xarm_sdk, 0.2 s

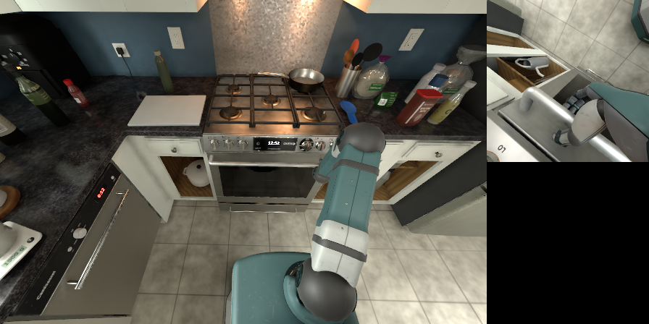R 650 -251 764, 95 -27 -15, -18 -9 -98, 44, tips 15 17 125, 24 77 126, 6 76 125. Base. Head 0 50. Camera 17 173 1539, 64 0 -77, 0 -100 0
arm.set_servo_cartesian([650.0, -251.5, 764.4, -98.5, -7.5, -104.8])
arm.set_gripper_position(389)
arm.move_thumb(15.0, 17.3, 124.5)
arm.move_index(23.8, 76.6, 125.8)
arm.move_middle(6.0, 75.8, 125.0)
base.move(0.0, 0.0, 0.0)
head.move(0.1, 50.0)

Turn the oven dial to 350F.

arm.set_servo_cartesian([636.0, -247.5, 766.3, -98.5, -7.5, -104.8])
arm.set_gripper_position(390)
arm.move_thumb(15.1, 17.7, 124.6)
arm.move_index(23.7, 76.5, 125.8)
arm.move_middle(6.0, 75.1, 124.5)
base.move(0.1, 0.0, 0.0)
